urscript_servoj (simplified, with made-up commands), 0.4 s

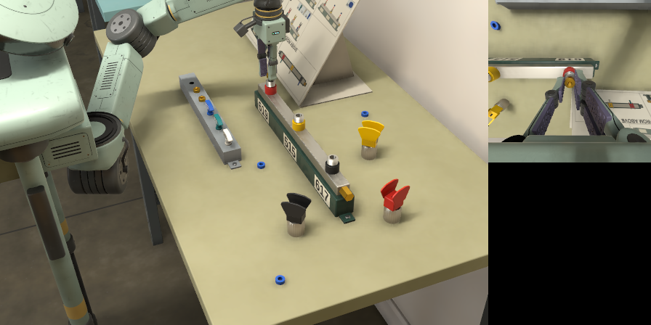R joints -66 114 69 86 -115 -111 -29, 691 145 136, 0 0 -100, 1 100 0, 17. Torso joints 615. Base. Camera 170 -1153 921, 25 75 -61, 93 -35 -5
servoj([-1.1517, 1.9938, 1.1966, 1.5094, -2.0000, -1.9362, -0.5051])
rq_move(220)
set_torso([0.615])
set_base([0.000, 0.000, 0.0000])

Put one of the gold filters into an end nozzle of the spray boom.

servoj([-1.1615, 1.9824, 1.2108, 1.5360, -1.9956, -1.9140, -0.5110])
rq_move(230)
